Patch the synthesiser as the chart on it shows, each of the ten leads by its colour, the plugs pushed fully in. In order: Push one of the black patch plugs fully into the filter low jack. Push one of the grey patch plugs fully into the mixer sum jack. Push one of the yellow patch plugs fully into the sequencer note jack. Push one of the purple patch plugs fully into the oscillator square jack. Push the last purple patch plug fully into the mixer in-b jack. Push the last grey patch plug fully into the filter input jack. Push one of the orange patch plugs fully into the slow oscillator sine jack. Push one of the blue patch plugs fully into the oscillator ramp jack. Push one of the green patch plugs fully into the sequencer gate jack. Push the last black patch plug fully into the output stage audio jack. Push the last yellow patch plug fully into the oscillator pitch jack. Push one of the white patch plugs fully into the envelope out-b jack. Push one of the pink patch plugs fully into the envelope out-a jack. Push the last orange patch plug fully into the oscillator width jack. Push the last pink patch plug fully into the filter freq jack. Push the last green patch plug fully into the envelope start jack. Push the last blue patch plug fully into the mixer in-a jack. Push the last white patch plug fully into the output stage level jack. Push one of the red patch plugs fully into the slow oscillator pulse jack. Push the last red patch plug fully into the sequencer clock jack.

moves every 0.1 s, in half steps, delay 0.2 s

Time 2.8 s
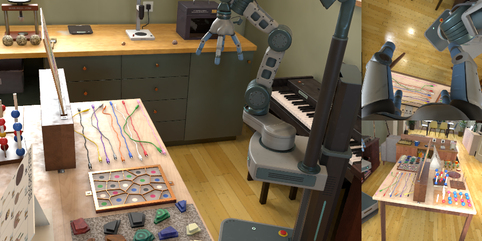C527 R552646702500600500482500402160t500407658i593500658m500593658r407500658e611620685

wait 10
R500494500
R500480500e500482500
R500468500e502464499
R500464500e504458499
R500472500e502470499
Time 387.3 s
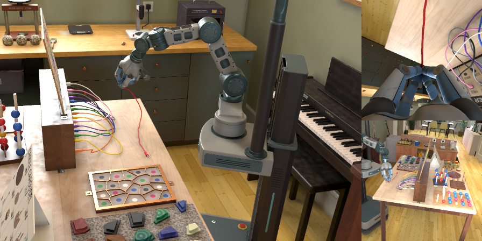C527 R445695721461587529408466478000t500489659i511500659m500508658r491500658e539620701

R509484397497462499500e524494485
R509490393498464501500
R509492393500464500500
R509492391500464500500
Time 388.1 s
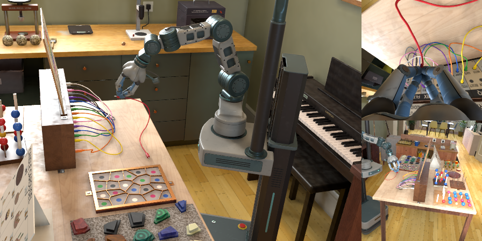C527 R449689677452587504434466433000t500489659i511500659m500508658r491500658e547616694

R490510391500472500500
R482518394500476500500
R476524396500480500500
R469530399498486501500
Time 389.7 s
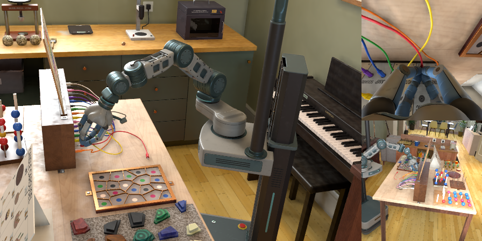C527 R422711610454588485463466414000t500489659i511500659m500508658r491500658e506636662

hold
R497500499500502500500
R494500500
R491500499498502501500
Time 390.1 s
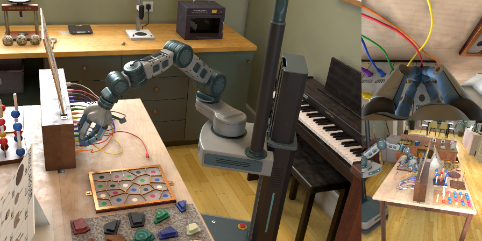C527 R421710610454587485463466414000t500489659i511500659m500508658r491500658e506636662

R490500497
R490500497
R490500497
hold
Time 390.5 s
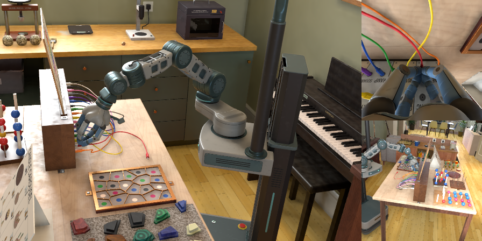C527 R420710609453587485462465414000t500489659i511500659m500508658r491500658e505637662

hold
hold
R494500500501500504500t500532478i456500463m500459465r541500465
R489500498499500509500t500533477i455500461m500458463r542500463
R490502497494500519500i454500461
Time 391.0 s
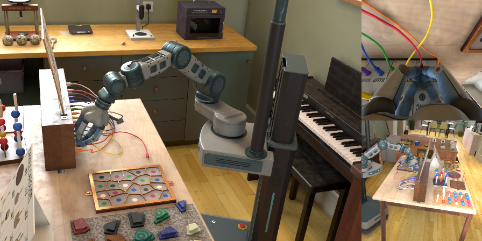C527 R419710609453587485462465414000t500489659i511500659m500508658r491500658e504637661

R494500500491502529500t500533476
R494500502489502536500
R492502501489500536500
R487500500491500524500
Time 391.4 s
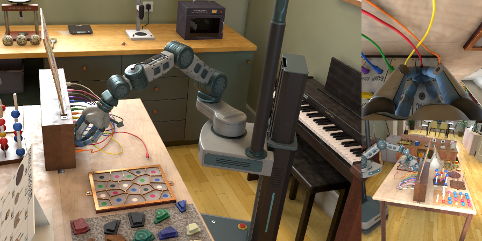C527 R417711609443581483466458416000t500489659i511500659m500508658r491500658e508637662

R481500500
R475498500500502500500
R472498499501502496500
hold
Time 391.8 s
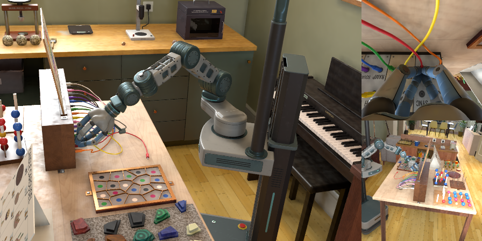C527 R418711609432570479474450418000t500489659i511500659m500508658r491500658e513637663

R477500500499500503500
hold
hold
R489500500t500532477i455500461
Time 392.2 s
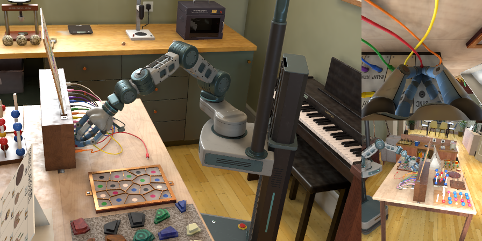C527 R417710609435573480471452417000t500489659i511500659m500508658r491500658e511637663

R498502501t500524484i465500473m500469475r532500475
R500502500t500505494i489500490m500492492r508500492
R501502502t500492498i507500497m500510499r490500499
R503500503t500490499i510500499m500512500r489500500
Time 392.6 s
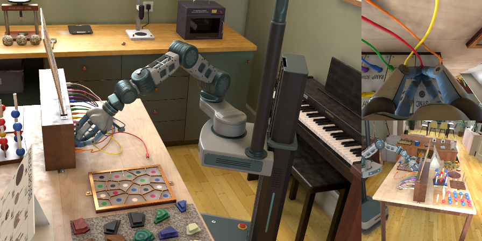C527 R417710609434573480472451417000t500489659i512500659m500508658r491500658e512637663

R513498506t500490501i510500500
R524490509t500495501i508500501m500507501r493500501
R535480509t500499500i503500500
R551458514500496500500t500501500i499500500m500501500r499500500e550470527
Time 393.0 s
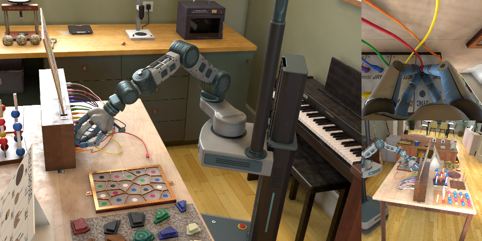C527 R418710609434572479472451418020t500479657i520500657m500518657r482500657e513636664

R569444521501492497500
R571448522502480495500t500501500
R563466518502470495500e542452553
R552480516502464495500
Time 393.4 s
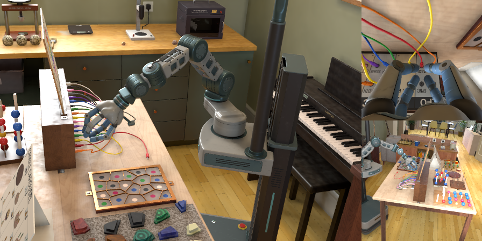C527 R429702612434572478474451417023t500478657i522500657m500521657r479500657e523630669

R546488511504462492500
R542492511504462492500
R539492510504462492500
R542492511504462494500
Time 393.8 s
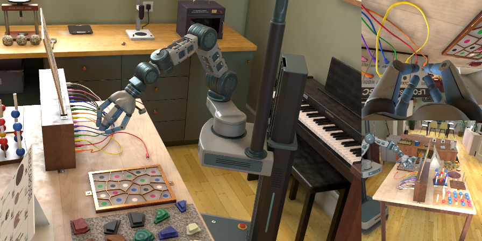C527 R441697615444575465493453412023t500479657i521500657m500521657r479500657e530622680

R542492511504462494500
R542494511504462494500
R539494510505462496500
R541498509505462496500
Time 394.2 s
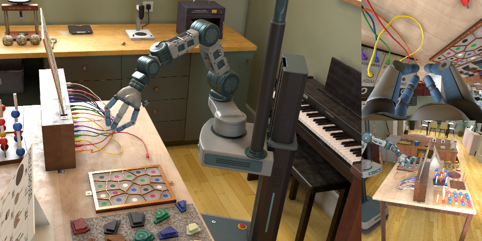C527 R450695617458578454516456412023t500479657i521500657m500521657r479500657e533619686

R541504509505462496500
R541510509505462496500
R541516509507464495500
R541522509508464497500
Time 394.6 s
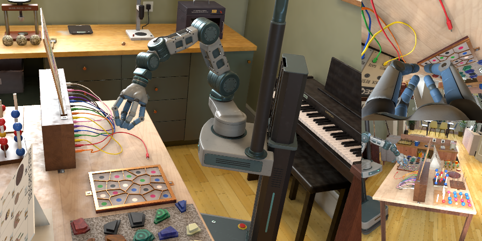C527 R460695619473581447539459418023t500479657i521500657m500521657r479500657e533619690

R542528511506462498500
R544532510506462498500
R541532509506464498500
R544536506506464498500
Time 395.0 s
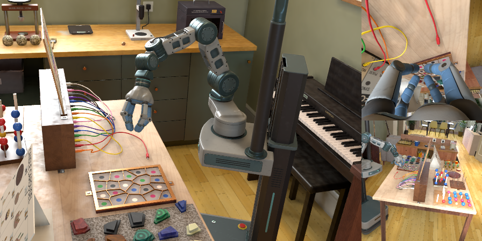C527 R469699621489584446559462429023t500479657i521500657m500521657r479500657e531619691

R543538502506464500500
R532536495506472500500e489516487
R523530488504482499500
R513522489
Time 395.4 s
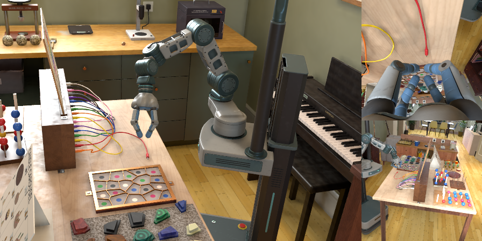C527 R479707622504586449576464446023t500479657i521500657m500521657r479500657e528621690

R503514490500498500500
R502506493
hold
hold
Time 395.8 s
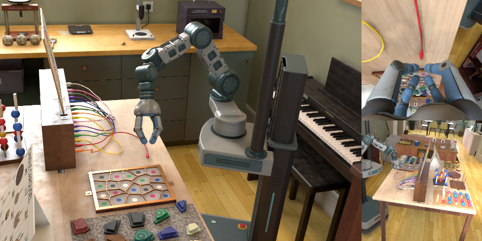C527 R482712620509587451580464451023t500479657i521500657m500521657r479500657e526623687

hold
R500502500
hold
hold
hold
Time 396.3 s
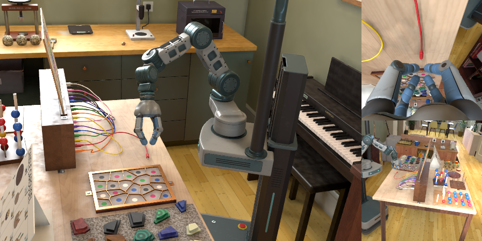C527 R482713619509587451580465451023t500479657i521500657m500521657r479500657e526623687

R498516501
R496534501503500501500
R497548503
R499548503
R499536503
